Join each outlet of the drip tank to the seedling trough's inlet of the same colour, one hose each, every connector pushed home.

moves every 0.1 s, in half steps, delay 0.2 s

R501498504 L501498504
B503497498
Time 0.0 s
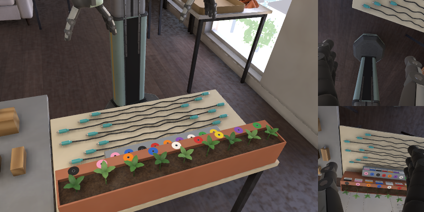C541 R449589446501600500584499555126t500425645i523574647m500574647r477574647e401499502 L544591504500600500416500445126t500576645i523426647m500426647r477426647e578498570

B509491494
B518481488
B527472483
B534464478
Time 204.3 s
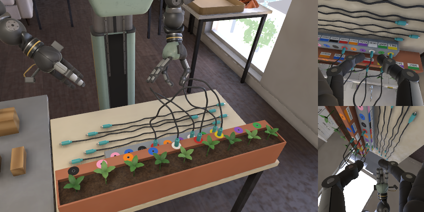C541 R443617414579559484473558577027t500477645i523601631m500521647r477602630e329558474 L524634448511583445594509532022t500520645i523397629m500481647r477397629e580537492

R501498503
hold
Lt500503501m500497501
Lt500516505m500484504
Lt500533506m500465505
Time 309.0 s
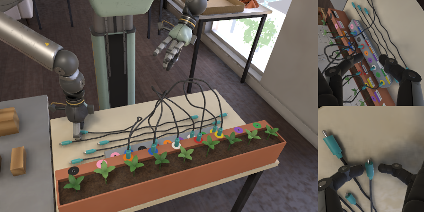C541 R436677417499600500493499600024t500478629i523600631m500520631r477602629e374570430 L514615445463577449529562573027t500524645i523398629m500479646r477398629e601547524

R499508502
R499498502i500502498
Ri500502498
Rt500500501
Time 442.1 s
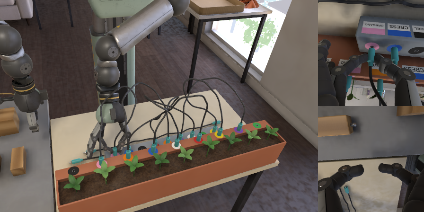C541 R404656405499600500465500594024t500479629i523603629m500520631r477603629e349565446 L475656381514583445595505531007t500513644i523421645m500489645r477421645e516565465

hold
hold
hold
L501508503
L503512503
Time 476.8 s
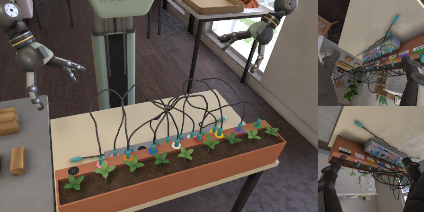C541 R434615401546588484550490586111t500434645i523603629m500563647r477603629e341552454 L583615463447582478571528436112t500566645i523399630m500436647r477398629e605547552

R570476537531536490500t500506500m500489500 L483544511502510482500t500494500m500511500
R568476537531536490500t500506500m500489500 L481546510503510480500t500494500m500511500
R570478537533536490500t500507500m500488500e535480466 L479550512505512479500t500493500m500512497
R570478537533536490500t500508500m500488500 L479550512505512479500t500492500m500512492
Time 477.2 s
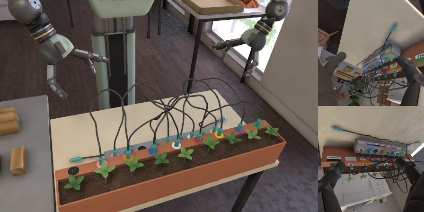C541 R449610409548587493569468565091t500442645i523603629m500551647r477603629e349549446 L580624465456588483569521431092t500558645i523399630m500449647r477398629e605547550

R570476535531536490500t500509500m500488500 L479552512505510479500t500492500m500512488e498496470
R568478537531536490500t500509500m500488500 L481550510504510478500t500491499m500511487e495492466
R570476537532536488500t500509500m500488500 L481550512504512478500t500491496m500510491
R568478537532534488500t500509500m500488500 L481550512505512480500t500491492m500510495
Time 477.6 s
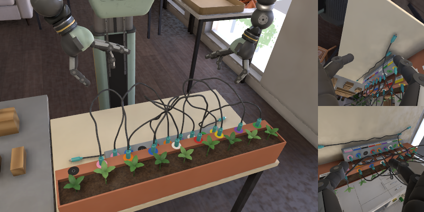C541 R462606416552586499579452539072t500449645i523603629m500539647r477603629e355546441 L577635466468594490567515427071t500551645i523399630m500463640r477398629e605547545

R570476537532536488500t500509500m500489500 L479552512505510480500t500491489m500510498
R569480539531536490500t500509500m500495500 L480552510504510478500t500491487m500506500
R566480536531534492500t500510500m500496500 L482548509503510480500t500490490m500505500
R557480531527530490500t500511500e536496481 L486544504504510482500t500491494m500503500
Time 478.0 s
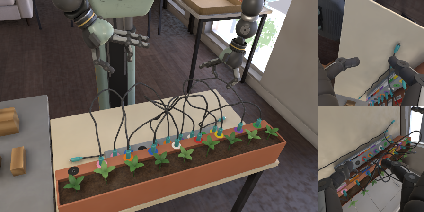C541 R478601424559581505581441504049t500458645i523603629m500525647r477603629e362546436 L573646469482598496562508422048t500540639i523399630m500475631r477398629e604547537

R543484523520522492500t500512500 L491542497503508484500t500492498e488516449
R526488518513514494500t500503499m500495499r500499501 L493536489502506488500t500493500e488528456
R511494510508508496500t500512496i500497503m500481493r500496504 L498532482503504492500t500493501
Rt500503499i500500499m500501500r500499500 L504526476502502494500t500497500i500499499m500502499
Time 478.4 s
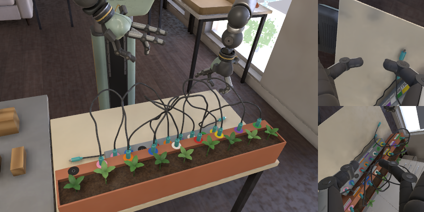C541 R490597431564577507575439475035t500469645i523603629m500522647r477603629e370546432 L570657469496600500557502418032t500529628i523399630m500479631r477398629e602549527

Rt500501500m500502501 L509522469t500495498i500501501m500508496r500503503
Rt500501501i500501499m500510503r500502498 L511520463498502499500t500499500i500499499m500500501r500499500
Ri500504496 L513518462t500499500m500501500r500499500
Rt500502501i500504496 L515516463t500499501i500498498m500496502
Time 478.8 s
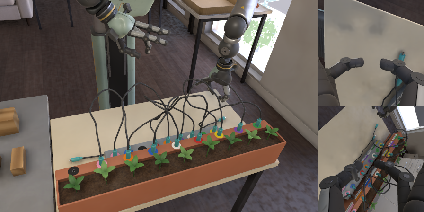C541 R492597432565576507574439470023t500475644i523600631m500516645r477600631e371546431 L572663463500600502555501417024t500524629i523399631m500482629r477398629e599553519

L513518462i500497497
Ri500504497 L513518462
L513516464
Ri500503497 L511514470
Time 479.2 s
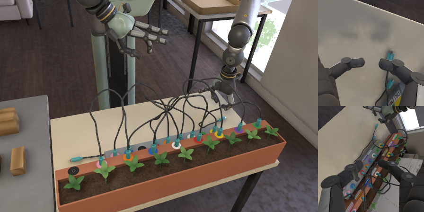C541 R492597432565575507574439470027t500476645i523600632m500521646r477603629e371546431 L575668455500600501555501416023t500522629i523400631m500481630r477398629e597556512

Ri500501499 L509510475
L507508479
L505506487
L503504492
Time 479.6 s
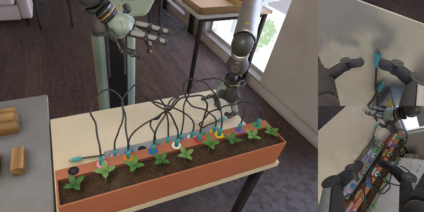C541 R492597432565575507574439470027t500477645i523603629m500521646r477603629e371546431 L578671448500600501554501416024t500522629i523400631m500480630r477397629e594558507

hold
L500500500
hold
L499498502
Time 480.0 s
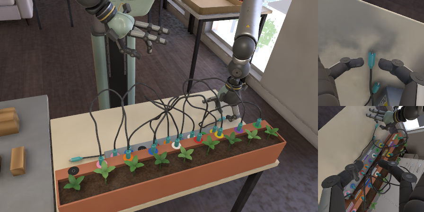C541 R492597432565575507574439470027t500477645i523603629m500521646r477603629e371546431 L579672445500600501555500416024t500522629i523400631m500480630r477397629e593559505

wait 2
L497500501
L497504501500498500500
L496508501
L497510501
L497510501
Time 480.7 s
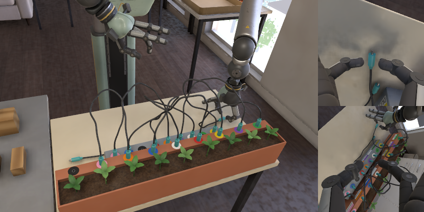C541 R492597432565575507574439470027t500477645i523603629m500521646r477603629e371546431 L579673445500600501555501417024t500522629i523400631m500480630r477397629e592559505

L499510502
L499510502
L499510502
L497508501
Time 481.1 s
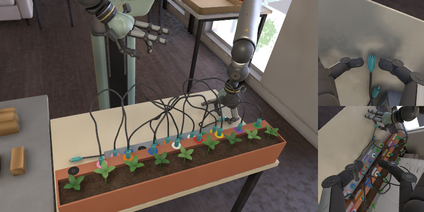C541 R492597432565575507574439470027t500477645i523603629m500521646r477603629e371546431 L578676445500600501555501417024t500522629i523400631m500480630r477397629e592561504

L499508504
L499510502
L499498502
Li500498498
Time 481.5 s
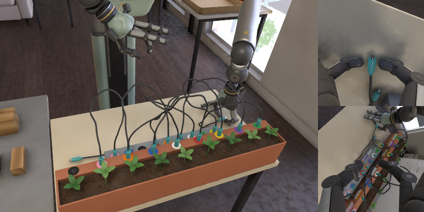C541 R492597432565575507574439470027t500477645i523603629m500521646r477603629e371546431 L578678445500600501555500417023t500522628i523400631m500480630r477397629e592562503

Li500497497
hold
hold
hold
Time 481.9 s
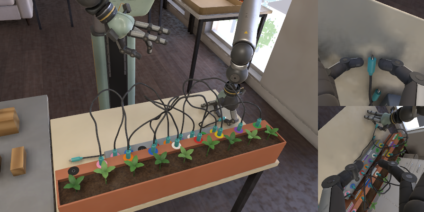C541 R492597432565575507574439470027t500477645i523603629m500521646r477603629e371546431 L578678445500600501555500417024t500522629i523400631m500480630r477397629e591562503

Lt500499500i500498498m500501500
Lt500496500m500504500
Lt500495500m500505500
L499498504m500505500
Lt500497500m500505500
Lt500497500m500505500
Lt500497500i500497497m500505500
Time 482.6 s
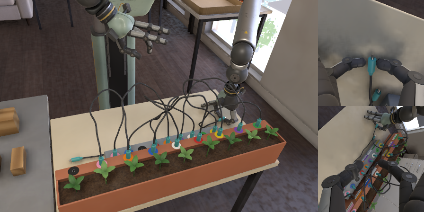C541 R492597432565575507574439470027t500477645i523603629m500521646r477603629e371546431 L578678445500600501555501417016t500518629i523400632m500484630r477397629e592562504

Lt500499500m500502500
L499500502t500499499i500498498m500504498r500501501
Lt500496497i500501500m500508495r500505504
L499502502t500494496i500504503m500511493r500506505
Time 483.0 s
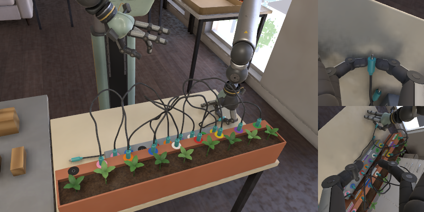C541 R492597432565575507574439470027t500477645i523603629m500521646r477603629e371546431 L578677445500600501555500417011t500516629i523401632m500488631r477397629e592562504

Li500506505r500506505
Lt500493496i500507505m500511494r500506505
Li500507505m500511495r500506505
Li500507505r500506505
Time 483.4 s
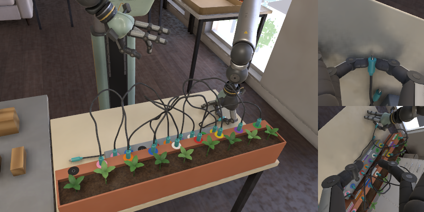C541 R492597432565575507574439470027t500477645i523603629m500521646r477603629e371546431 L578678445500600501555501417008t500516628i523403634m500489629r477401633e591562503

Lr500506505
Lr500508506
hold
hold
R502500505503502499500 L503498499t500491495i500507505m500513492
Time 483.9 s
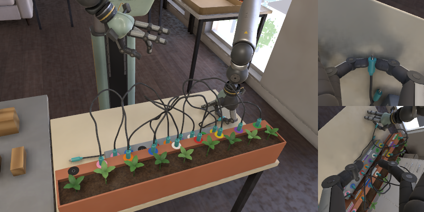C541 R492597432565575507574439470027t500477645i523603629m500521646r477603629e371546431 L578677446499600502555502417008t500515628i523404635m500490630r477404635e591562503

R506500508506506496500 L501494503t500486491m500521485r500505504
R511500512511510493500 L495486515t500483489i500507504m500525481r500505503
R514500515516514491500 L489476530t500483489i500506504m500526481r500504503
R520500522521518488500 L481468553t500483489i500505503
R522502527524520487500 L474464567i500506503
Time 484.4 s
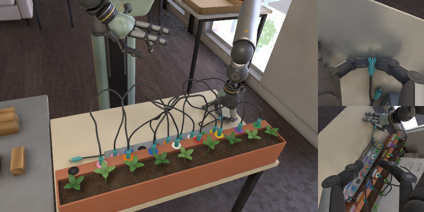C541 R494597433568573508570439462027t500477645i523603629m500521646r477603629e370549431 L577676447500600502555501417006t500514628i523411640m500490629r477411640e593561506

R522502527526520486500 L473464571496502499500i500504502
R523502525527522484500 L476464562491506497500i500504502
R523504525527522484500 L480464546479512493500i500504502
R523504525527522484500 L484464528470516489500
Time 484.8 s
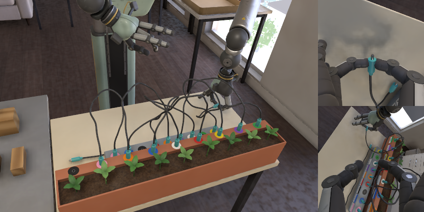C541 R498597438575566510559441445027t500477645i523603629m500521646r477603629e369553431 L573669459501600500555499416006t500514628i523417643m500490629r477411640e598558516

R525502526525522483500 L486466514464520487500e520496575
R524502528524522485500 L487466506458524487500e520500581
R524502528526520486500 L487466506456526487500e518516600
R524502528527520484500 L488464504456526487500i500502500e513532615
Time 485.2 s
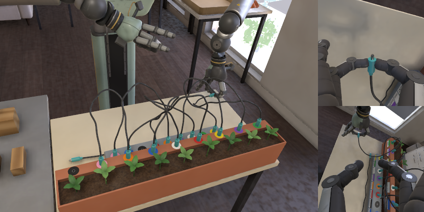C541 R504598443583555509542449425027t500477645i523603629m500521646r477603629e369560431 L569662465507597479544478413006t500514628i523420644m500490629r477411640e604556532

R524504528527522484500 L487466506456526487500e500538625
R522502527524522485500 L488466504454524486500
R521502524524520485500e518528498 L487468502456522487500
R521502524524520485500e518532498 L485468499458522487500
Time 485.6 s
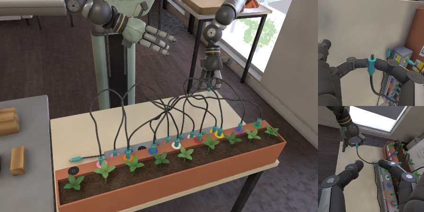C541 R510599449590543504521465409027t500477645i523603629m500521646r477603629e371569431 L566653465510582444521443421006t500514628i523422645m500490629r477411640e605563562

R522504523524520485500 L478466496458524487500
R523504525524522485500 L473464493454524486500
R526504524524520485500 L467462491452526485500e497524497
R528506523524520487500 L463460489453526483500e500530483
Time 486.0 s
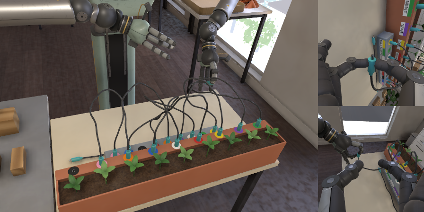C541 R515599454594534497504481402027t500477645i523603629m500521646r477603629e376577430 L562646464506561421502421439006t500514628i523422645m500490629r477411640e603565574

R531510515519518490500 L462458487454524486500e502532471
R535516510516514491500 L461456484456524487500e501532473
R537522503513510492500 L466442482460522488500e500520487
R541522498509508493500 L473428480467516491500
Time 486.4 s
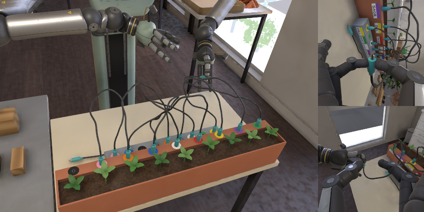C541 R521601458596527490490496401027t500477645i523603629m500521646r477603629e382586430 L556638462497535406485407465006t500514628i523422645m500490629r477411640e603570572

R537522496506508494500 L478418477477512492500
R530520498506506496500 L483412477483510494500
R522512499505504498500 L487426483486508497500
R513508498503502497500 L491450488492506497500
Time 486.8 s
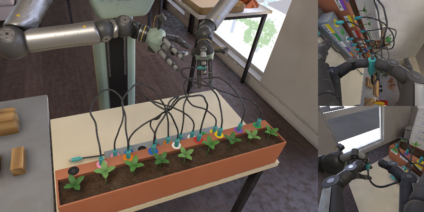C541 R531607457596524485483505402027t500477645i523603629m500521646r477603629e393598433 L550620456487512402473404492006t500514628i523422645m500490629r477411640e603570572

R506504500 L496474494496504499500
R500502500 L496488499
hold
L497498501
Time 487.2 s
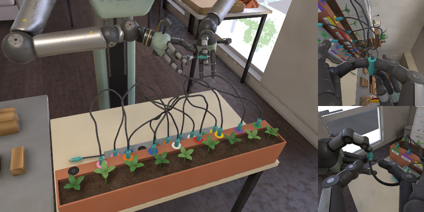C541 R534609457596523484482508402027t500477645i523603629m500521646r477603629e395600433 L549611454483507402472404498006t500514628i523422645m500490629r477411640e603568574

hold
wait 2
R494496500 L496498501
hold
R496498501
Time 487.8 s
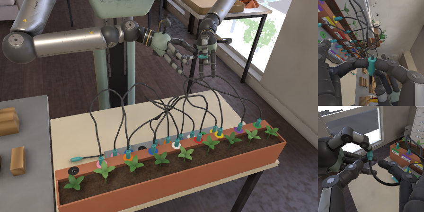C541 R534609457596523484482508402027t500477645i523603629m500521646r477603629e395600433 L549611454483507402472404498006t500514628i523422645m500490629r477411640e603568574

hold
hold
hold
R511502500 Le501494490
R525504496499500502500
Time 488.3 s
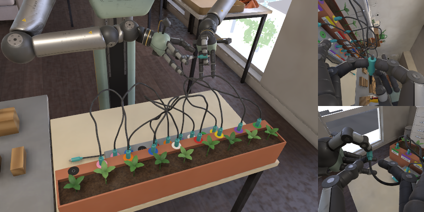C541 R534608456596522484482508402027t500477645i523603629m500521646r477603629e394600433 L549611454483507402472404498006t500514628i523422645m500490629r477411640e603568574

R534506495
R531508496
R524504498
R513502498
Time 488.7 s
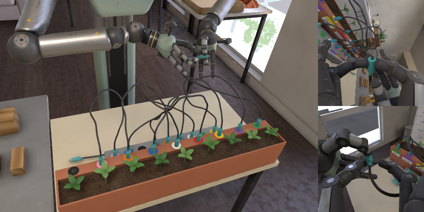C541 R540610455596523484482507402027t500477645i523603629m500521646r477603629e399600433 L549611454483507402472404498006t500514628i523422645m500490629r477411640e603567573

R504498499
R500498500
hold
hold
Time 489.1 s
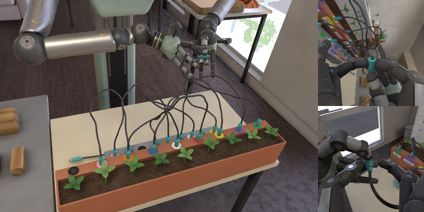C541 R543610455596523484482507402027t500477645i523603629m500521646r477603629e403601434 L549611454483507402472404498006t500514628i523422645m500490629r477411640e603567573

R497498501500498500500
hold
Rt500503500m500499501
Rt500506500m500496501 Lm500525482
hold
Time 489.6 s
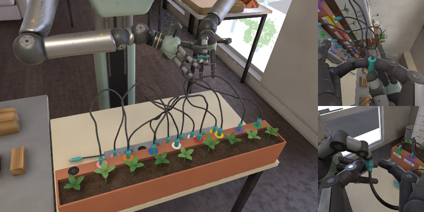C541 R543610455596524485483507402027t500477645i523603629m500521646r477603629e403600433 L549611454483507402472404498006t500514628i523422645m500490629r477411640e603567573

Rt500506500m500494500
Rt500506500m500494500
Rt500501500m500494500
Rm500494500
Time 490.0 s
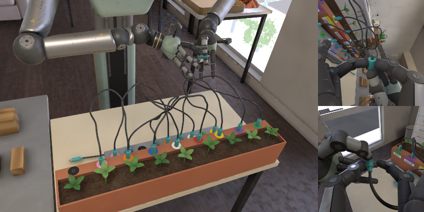C541 R543610455596524485483507402017t500482645i523603629m500516647r477603629e403600433 L549611454483507402472404498006t500514628i523422645m500490629r477411640e603567573

Rm500493499
Rt500502499m500498499
Rt500509497i500497502m500489495r500498502
Rt500515494i500494505m500481490r500494505
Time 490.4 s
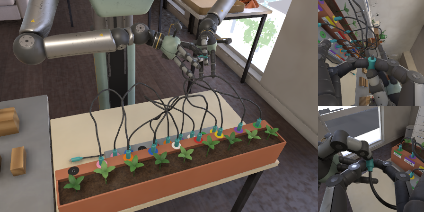C541 R543610455596524485483507402011t500482646i523603629m500511647r477603629e403600433 L549611454483507402472404498006t500514628i523422645m500490629r477411640e603567573

Rt500518492i500494505m500475487
Ri500494505r500494505
Ri500494505m500476488r500494505
Ri500493505r500494505
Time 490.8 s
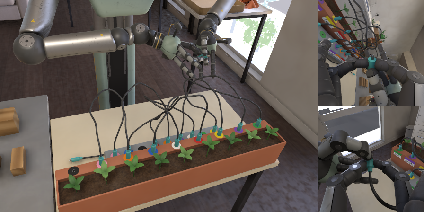C541 R543610455596524485483507402008t500484645i523599632m500510646r477598633e403600433 L549611454483507402472404498006t500514628i523422645m500490629r477411640e603567573

Ri500493504r500493505
Ri500493504r500493504
Ri500493504r500496503
Rt500519492i500493504m500473485r500496503 Lt500486491m500521487
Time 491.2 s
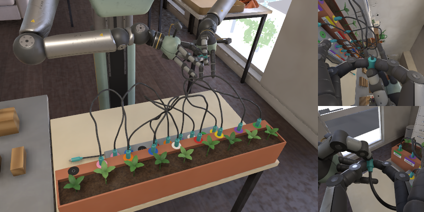C541 R543610455596524485483507402008t500484645i523591638m500510646r477592638e403600433 L549611454483507402472404498006t500514628i523422645m500490629r477411640e603567572

Rt500528485i500493504m500462473r500496502 Lt500494497m500509496
Rt500530483i500494503m500459470r500499500 Lt500501500m500501500
Ri500495502r500502499 Lm500500499
Rr500498501 Lt500501499m500500499
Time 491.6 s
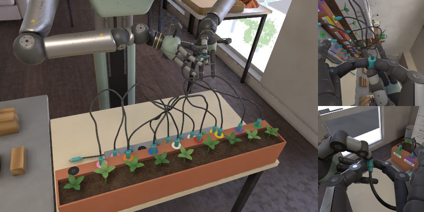C541 R543610455596524485483507402007t500485645i523583643m500510646r477587642e403600433 L549611454483507402472404498007t500515628i523422645m500490630r477411640e603567572

Ri500498501 Lm500500499
Rm500458469r500498501 Lt500502499i500497499m500497499r500498499
Rr500498501 Lt500506500i500491496m500492500r500495496
Lt500508500i500484491m500490500r500494496
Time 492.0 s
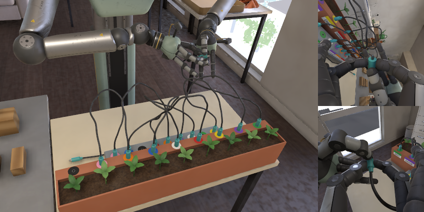C541 R543610455596524485483507402007t500486644i523578645m500510646r477585642e403600433 L549611454483507402472404498011t500517629i523422645m500488630r477411640e603567573

Lt500505501i500484490m500494501r500489492
Lt500501501i500485490
Li500489492r500493494
Lr500495495
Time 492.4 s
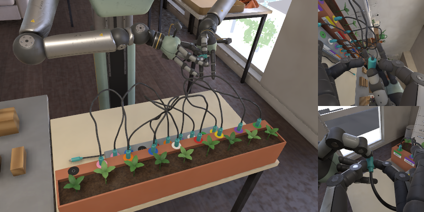C541 R543610455596524485483507402007t500486644i523578645m500510646r477583643e403600433 L549611454483507402472404498025t500523629i523407636m500480630r477405636e603567573

Lt500499500i500497497
Lr500497497
Li500499499
L501498504
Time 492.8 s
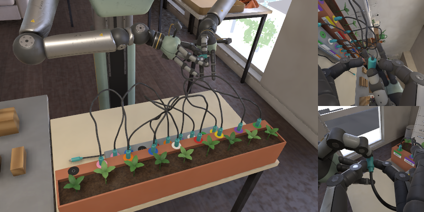C541 R543610455596524485483507402007t500486644i523578645m500510646r477583643e403600433 L549611454483507402472404498024t500522629i523399630m500480630r477399631e603567573

L507496511
L515494518
R494500504 L529496525
R490500503 L546502533
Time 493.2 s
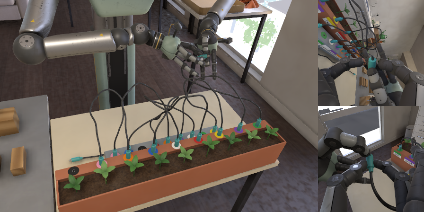C541 R543610455596524485483507402007t500486644i523578645m500510646r477583643e403600433 L550610455483507402472404498024t500522629i523398629m500480630r477398629e602566574

R487500502495498502500 L565510538
R485498499490492505500e489474488 L581516541
R489498496481484510500 L587520541
R492496493471476515500 L589522542502500501500
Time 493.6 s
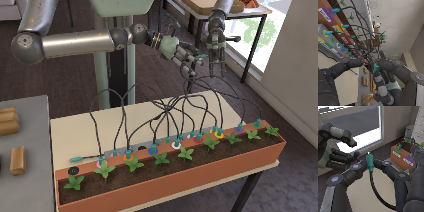C541 R541611455596525486485503401007t500486644i523578645m500510646r477583643e401598432 L565612464483507402472404498024t500522629i523398629m500480630r477398629e598558587

R494494492466472518500 L578518536509500505500
R494492492464470519500 L562512528515500512500
R494492492463470521500 L539504516524500521500
R495490490463470521500e519422475 L523498506533502526500
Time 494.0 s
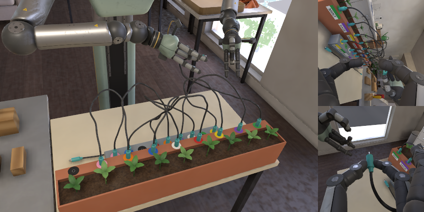C541 R541610454594533497503482402007t500486644i523578645m500510646r477583643e400589428 L580616471483510402475403494024t500522629i523398629m500480630r477398629e595554593

R495490490463468521500 L516494502538502530500
R494492492462468523500 L513496500540502531500
R496492492462470523500 L513496500542502532500
R498492493463470521500 L515494501542502532500
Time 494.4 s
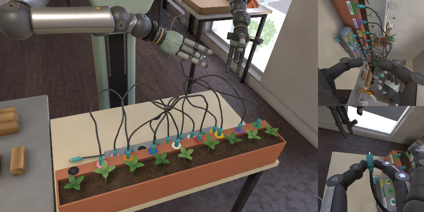C541 R540609452588547507529458414007t500486644i523578645m500510646r477583643e404574423 L586617472477529407496404471024t500522629i523398629m500480630r477398629e591549599

R497490490463470521500 L515494501540502531500
R496490492463468521500 L513494498540502531500
R496492494463470521500e544434503 L511496500538502530500
R496492492466472520500e542434506 L511496500537502528500e525522466
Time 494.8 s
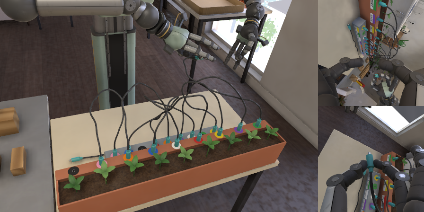C541 R540608450577562510554443439007t500486644i523578645m500510646r477583643e411560422 L589617473466548419518419444024t500522629i523398629m500480630r477398629e592547598

R497494497476480513500e528454506 L506496500524502517500
L500498500
L496498501502500501500
hold
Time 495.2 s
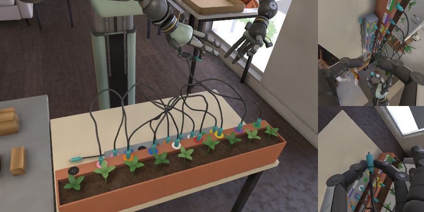C541 R540607448568573509570439462007t500486644i523578645m500510646r477583643e418547422 L592617472456557431530437429024t500522629i523398629m500480630r477398629e595550593

hold
hold
hold
hold
